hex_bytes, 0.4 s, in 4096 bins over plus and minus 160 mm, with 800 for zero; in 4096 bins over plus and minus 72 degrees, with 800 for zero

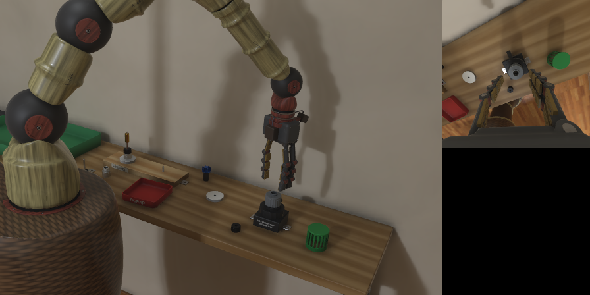R 186 640 1230, -1 100 0, 64 0 -77, 64. Camera 792, 2 41 91, 100 -5 0

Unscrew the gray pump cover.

7FE7D98468007FE84D83F
